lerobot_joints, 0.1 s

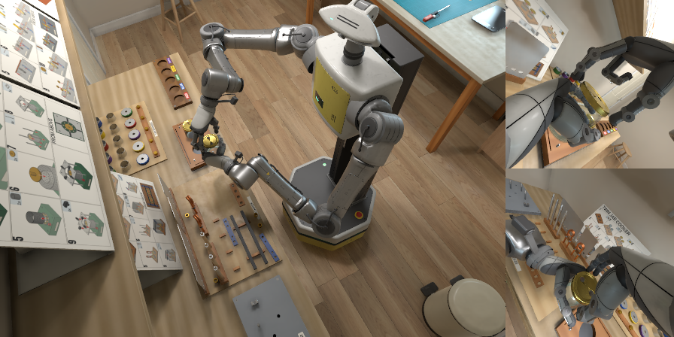R joints 69 56 -57 131 60 -78 60, 582 -90 1078, 0 0 -100, 88 48 0, 78, tips 11 4 134, 26 99 135, 7 98 136, -11 45 68. L joints 31 22 -42 114 51 -30 79, 571 -127 1030, -26 -96 -9, -96 26 0, 21, tips 14 -22 134, 25 -65 130, 3 -52 129, -12 -58 127. Torso joints 727. Base. Camera 652 682 2061, -14 -50 -85, -91 40 -8
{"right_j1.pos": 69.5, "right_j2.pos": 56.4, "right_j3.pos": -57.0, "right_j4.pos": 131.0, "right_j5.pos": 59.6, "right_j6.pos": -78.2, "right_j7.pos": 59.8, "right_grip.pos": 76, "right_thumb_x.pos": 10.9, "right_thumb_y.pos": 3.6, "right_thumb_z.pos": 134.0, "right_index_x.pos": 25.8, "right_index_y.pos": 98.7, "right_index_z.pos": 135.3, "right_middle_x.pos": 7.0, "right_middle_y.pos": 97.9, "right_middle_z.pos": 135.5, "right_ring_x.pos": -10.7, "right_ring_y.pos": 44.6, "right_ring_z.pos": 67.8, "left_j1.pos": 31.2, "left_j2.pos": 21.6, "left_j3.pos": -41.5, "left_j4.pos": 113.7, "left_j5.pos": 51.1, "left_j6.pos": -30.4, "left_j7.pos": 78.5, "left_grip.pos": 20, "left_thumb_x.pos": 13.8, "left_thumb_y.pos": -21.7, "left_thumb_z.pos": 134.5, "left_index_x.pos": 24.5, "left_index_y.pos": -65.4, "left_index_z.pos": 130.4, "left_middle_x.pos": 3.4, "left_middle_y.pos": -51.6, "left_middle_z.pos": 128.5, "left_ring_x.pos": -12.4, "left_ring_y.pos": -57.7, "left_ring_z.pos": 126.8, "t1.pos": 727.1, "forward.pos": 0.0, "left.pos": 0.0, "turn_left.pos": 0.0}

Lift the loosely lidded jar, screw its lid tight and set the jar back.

{"right_j1.pos": 69.8, "right_j2.pos": 56.4, "right_j3.pos": -56.8, "right_j4.pos": 131.0, "right_j5.pos": 60.1, "right_j6.pos": -78.4, "right_j7.pos": 59.8, "right_grip.pos": 75, "right_thumb_x.pos": 10.9, "right_thumb_y.pos": 4.6, "right_thumb_z.pos": 134.0, "right_index_x.pos": 25.8, "right_index_y.pos": 98.7, "right_index_z.pos": 135.3, "right_middle_x.pos": 6.9, "right_middle_y.pos": 98.2, "right_middle_z.pos": 135.6, "right_ring_x.pos": -10.7, "right_ring_y.pos": 44.1, "right_ring_z.pos": 70.2, "left_j1.pos": 31.2, "left_j2.pos": 21.6, "left_j3.pos": -41.5, "left_j4.pos": 113.8, "left_j5.pos": 51.0, "left_j6.pos": -30.5, "left_j7.pos": 78.6, "left_grip.pos": 6, "left_thumb_x.pos": 17.9, "left_thumb_y.pos": -50.2, "left_thumb_z.pos": 129.5, "left_index_x.pos": 24.0, "left_index_y.pos": -56.8, "left_index_z.pos": 128.2, "left_middle_x.pos": 5.5, "left_middle_y.pos": -43.8, "left_middle_z.pos": 123.8, "left_ring_x.pos": -11.1, "left_ring_y.pos": -51.0, "left_ring_z.pos": 124.3, "t1.pos": 727.2, "forward.pos": -0.1, "left.pos": 0.0, "turn_left.pos": 0.0}
